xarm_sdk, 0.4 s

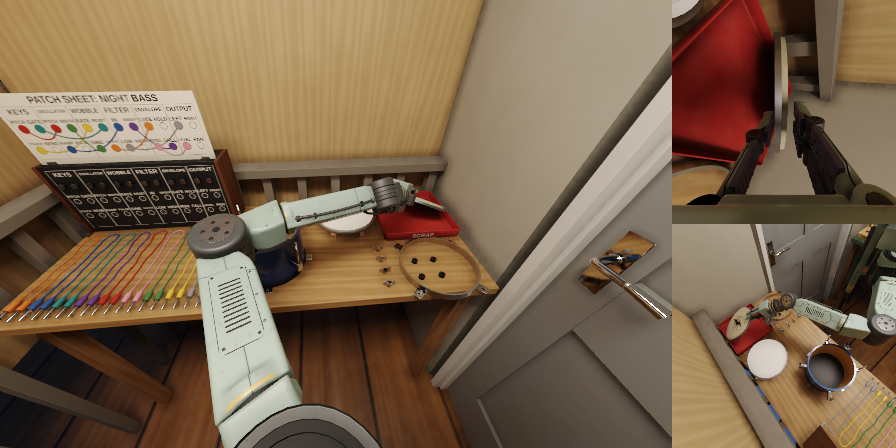R 789 -434 136, 55 -70 -45, 27 -36 89, 24. Head -16 39. Camera 239 -24 534, 75 -21 -63, -28 -96 0
arm.set_servo_cartesian([789.4, -433.6, 135.6, 117.0, -0.3, 37.8])
arm.set_gripper_position(172)
head.move(-16.0, 39.0)

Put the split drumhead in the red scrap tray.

arm.set_servo_cartesian([787.9, -431.5, 125.9, 125.1, -0.3, 37.8])
arm.set_gripper_position(220)
